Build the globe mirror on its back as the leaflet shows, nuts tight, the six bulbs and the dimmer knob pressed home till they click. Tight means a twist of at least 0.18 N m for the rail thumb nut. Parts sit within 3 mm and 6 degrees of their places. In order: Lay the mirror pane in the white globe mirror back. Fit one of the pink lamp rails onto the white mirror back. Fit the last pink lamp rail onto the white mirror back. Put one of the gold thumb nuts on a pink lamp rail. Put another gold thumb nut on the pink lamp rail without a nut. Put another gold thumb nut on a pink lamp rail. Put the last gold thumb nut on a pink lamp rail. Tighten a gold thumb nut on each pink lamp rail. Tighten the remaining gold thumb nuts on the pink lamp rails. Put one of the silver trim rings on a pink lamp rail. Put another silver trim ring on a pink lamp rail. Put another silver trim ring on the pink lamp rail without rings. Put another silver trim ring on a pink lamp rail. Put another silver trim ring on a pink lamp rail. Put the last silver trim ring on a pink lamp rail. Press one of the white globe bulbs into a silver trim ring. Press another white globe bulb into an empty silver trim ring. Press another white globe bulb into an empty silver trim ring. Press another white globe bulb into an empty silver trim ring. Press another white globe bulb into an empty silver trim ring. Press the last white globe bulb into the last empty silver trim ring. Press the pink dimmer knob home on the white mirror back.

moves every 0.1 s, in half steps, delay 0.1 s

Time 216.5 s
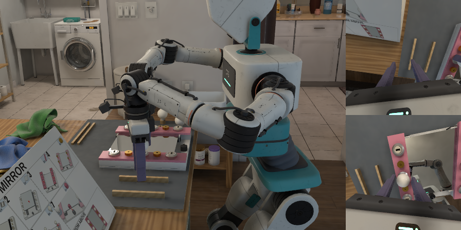C520 R470642555499600500541500591057e489573628 L473633495500600500479500598054e535585456

R501434510500500500505 L500462500
R504446537500498500500 L500476500
R510466563501496498500
R513486586501492498500e497486589
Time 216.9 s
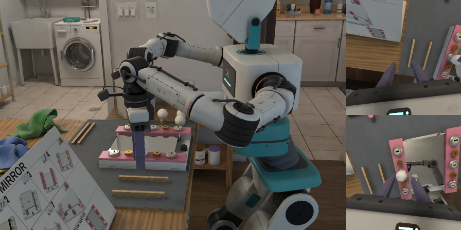C520 R470630559499600500541500591062e490567632 L473626495500600500479500598054e534582457

R514500600500486500500e499496601
R515508606500482500500e505504607
R515510606501480498500e513508602
R515510606501480498500
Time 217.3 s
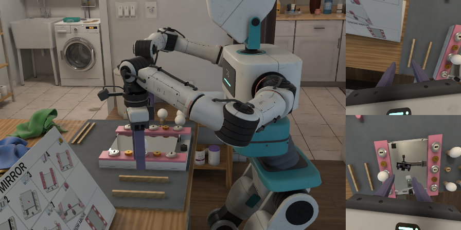C520 R473628580499600499532501595062e490566653 L473626495500600500479500598054e534582457

R515508606501478498500
R515508606501478498500
R515510606503480499500
R515510606503480499500
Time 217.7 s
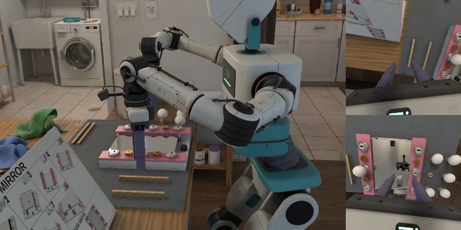C520 R476630603499600499516501599062e496569676 L473626495500600500479500598054e534582457

R515508606501478498500e557516586
R515508606501478498500e564514581
R515508606503480499500
R515508606503484499500
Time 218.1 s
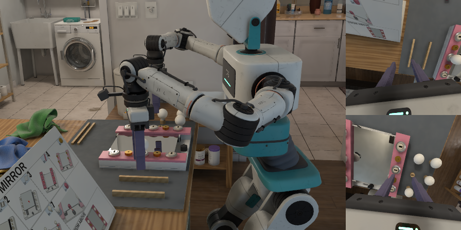C520 R480632626499600499500501600062e509573696 L473626495500600500479500598054e534582457

R515508603501488498500
R513514593
R512522576503498499500
R507526548503498499500
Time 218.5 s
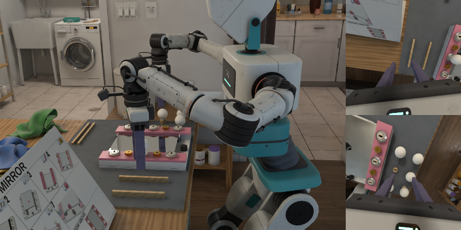C520 R483634649500600499491501600062e525579710 L473626495500600500479500598054e534582457

R502524520
R500518504
R499512502
hold
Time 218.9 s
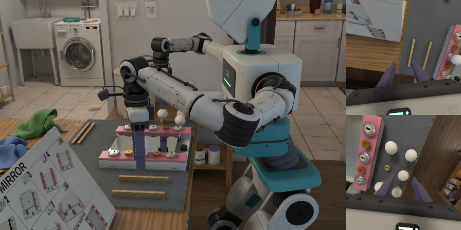C520 R484639655500600500490500599062e531582713 L473626495500600500479500598054e534582457

hold
hold
R501514498
R501532498
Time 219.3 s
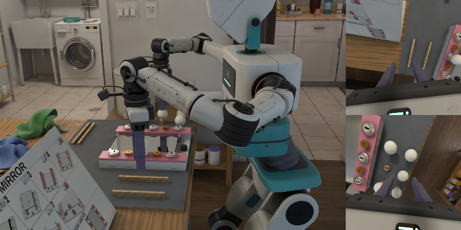C520 R484640655500600500490500599062e531582713 L473626495500600500479500598054e534582457

R500546500
R502550501
R502538501
R500520500e503498502
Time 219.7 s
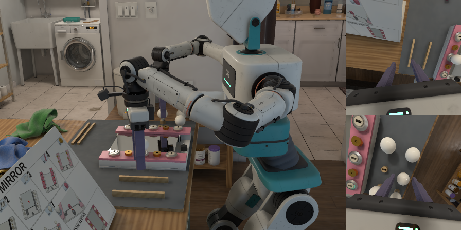C520 R484650655500600500490500599062e531585713 L473626495500600500479500598054e534582457

R500508500
hold
hold
R500500500500500500473
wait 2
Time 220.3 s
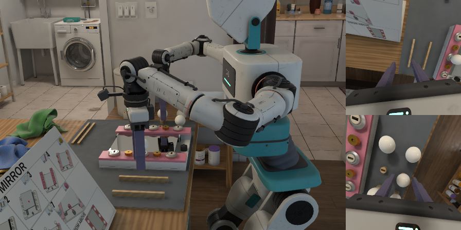C520 R484652655500600500490500599062e531584714 L473626495500600500479500598054e534582457

hold
hold
hold
R500498500
R500486500
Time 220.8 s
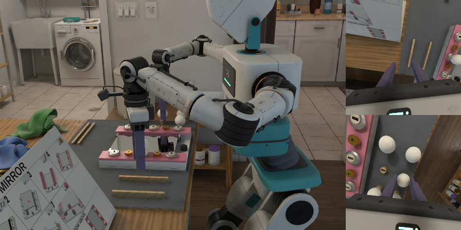C520 R484652655500600500490500599043e531584714 L473626495500600500479500598054e534582457

R499468497
R501446491
R502432480
R505442455
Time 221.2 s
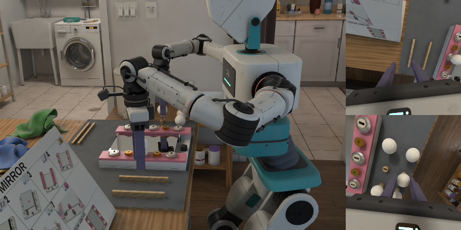C520 R484645655500600500490500599043e531583713 L473626495500600500479500598054e534582457

R508462426
R510480407e434470455
R510492398
R510496395
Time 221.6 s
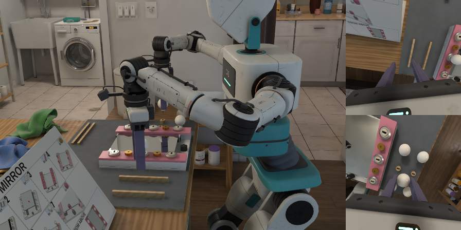C520 R485635640500600501490499599043e519577706 L473626495500600500479500598054e534582457

R509496392
R511496393
R512496394e442478416
R510496395e450476411
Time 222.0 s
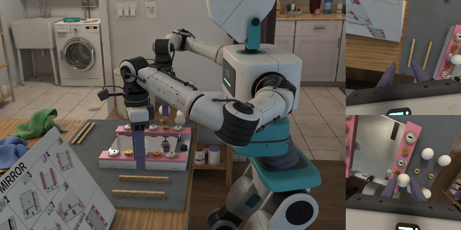C520 R488634617500600501490499599043e503573689 L473626495500600500479500598054e534582457

R510496395e455482410
R510496395e461488404
R510496395e469488401
R510496395e478488402
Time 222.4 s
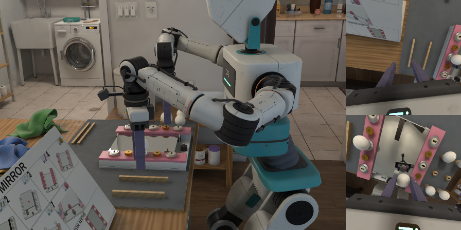C520 R490634593500600501490499599043e493569668 L473626495500600500479500598054e534582457

R510496395
R511496393
R511498396
R510506407
